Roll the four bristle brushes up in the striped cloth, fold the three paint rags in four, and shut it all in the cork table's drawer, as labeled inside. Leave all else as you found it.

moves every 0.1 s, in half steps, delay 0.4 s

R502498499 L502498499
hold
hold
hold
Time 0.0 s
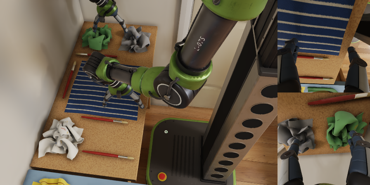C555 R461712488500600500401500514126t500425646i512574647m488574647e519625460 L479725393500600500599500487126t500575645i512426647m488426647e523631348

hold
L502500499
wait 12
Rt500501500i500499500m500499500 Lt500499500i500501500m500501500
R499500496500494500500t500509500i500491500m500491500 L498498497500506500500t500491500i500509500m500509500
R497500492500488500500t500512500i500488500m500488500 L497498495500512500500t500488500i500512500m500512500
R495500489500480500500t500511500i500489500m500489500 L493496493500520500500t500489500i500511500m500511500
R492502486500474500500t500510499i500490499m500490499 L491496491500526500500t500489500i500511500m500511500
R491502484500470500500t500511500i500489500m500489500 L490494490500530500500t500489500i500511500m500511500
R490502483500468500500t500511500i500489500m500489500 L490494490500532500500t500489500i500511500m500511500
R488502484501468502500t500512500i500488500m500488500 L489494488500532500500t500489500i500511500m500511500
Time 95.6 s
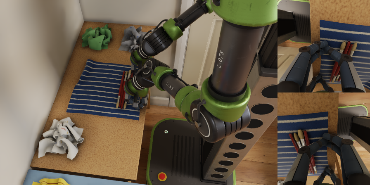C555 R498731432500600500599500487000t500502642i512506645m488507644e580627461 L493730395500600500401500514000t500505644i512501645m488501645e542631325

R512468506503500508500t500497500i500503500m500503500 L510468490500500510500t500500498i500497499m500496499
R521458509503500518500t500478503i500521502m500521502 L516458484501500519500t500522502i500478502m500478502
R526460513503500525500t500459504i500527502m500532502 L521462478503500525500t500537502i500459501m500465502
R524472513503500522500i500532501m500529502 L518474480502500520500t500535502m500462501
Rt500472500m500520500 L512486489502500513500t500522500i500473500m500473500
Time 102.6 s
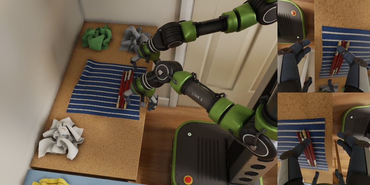C555 R501723435486599502598514487070t500456646i512543646m488543647e609654447 L495723392486599502402486513070t500544646i512457647m488457647e577656325

R508520501504502527500 L510520500504500527500
R512526499505502535500 L513526501505500535500
R513530498506500540500 L513530501506500540500
R512532496504498541500 L513532501506502540500
R509536496503498535500 L510536503507502534500
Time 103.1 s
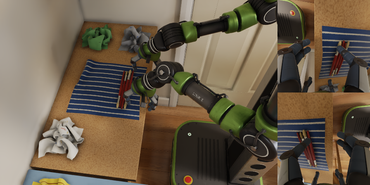C555 R501724435483599503598517487070t500456646i512543646m488543647e610653447 L495724392483599502402483513070t500544646i512457647m488457647e578656325

R507540495502498528500 L505538504505502528500
R502536496502498520500 L502536503504502519500
R499528498500498514500 L501528502502500513500
R499518498 L500518500501500509500
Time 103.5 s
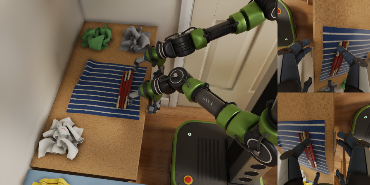C555 R502729435464593506592536486070t500456646i512543646m488543647e616651451 L497729392464593504408464512070t500544646i512457647m488457647e579656320

R499508498501500504500
hold
hold
R502500499
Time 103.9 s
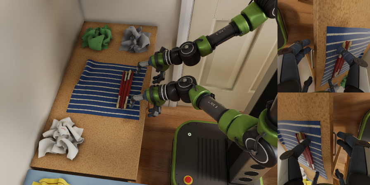C555 R503735435452587507586549488070t500456646i512543646m488543647e615651453 L497735392452587507414451512070t500544646i512457647m488457647e578656320

hold
hold
hold
R500502500 L502502499
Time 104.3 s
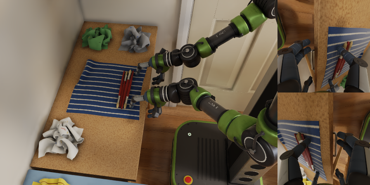C555 R503736434451587507586550488070t500456646i512543646m488543647e615652453 L497736392450587507414450512070t500544646i512457647m488457647e578656320

L502504499
R500502500
L501504502
R502502499 L501504502
L500506500
L502506499
R500502500
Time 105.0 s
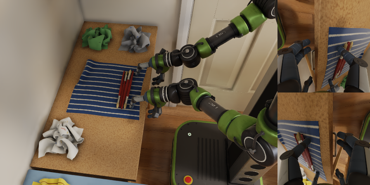C555 R502736435451587507586550488070t500456646i512543646m488543647e615652453 L497736392450587507414450512070t500544646i512457647m488457647e578656321

hold
R500502500
Lt500498500
hold
